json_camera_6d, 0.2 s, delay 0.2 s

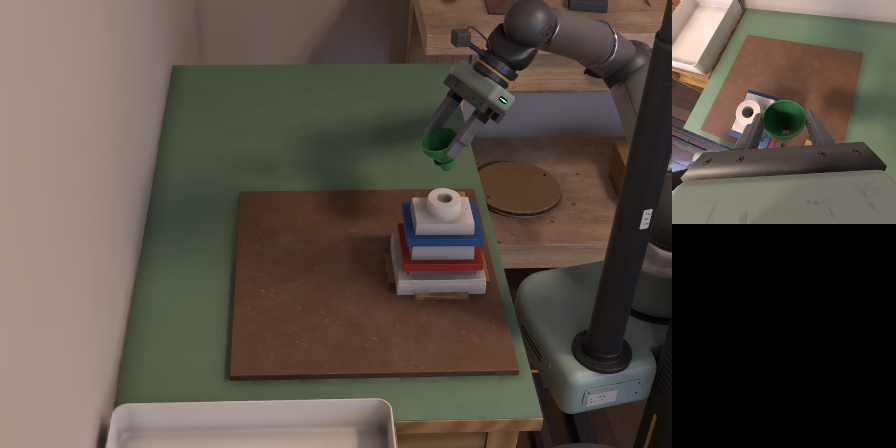R 165 -129 1602, -58 79 19, -43 -49 76, 58. Base. Camera 1904, 2 -79 -61
{"arm": {"position": [0.165, -0.129, 1.602], "rotation": [-0.694, -0.357, -0.625, -0.429, -0.493, 0.757], "gripper": 0.058}, "base": [0.000, 0.000, 0.000]}

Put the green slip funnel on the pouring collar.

{"arm": {"position": [0.167, -0.118, 1.546], "rotation": [-0.387, -0.361, -0.849, -0.767, -0.385, 0.513], "gripper": 0.055}, "base": [0.000, 0.000, 0.000]}
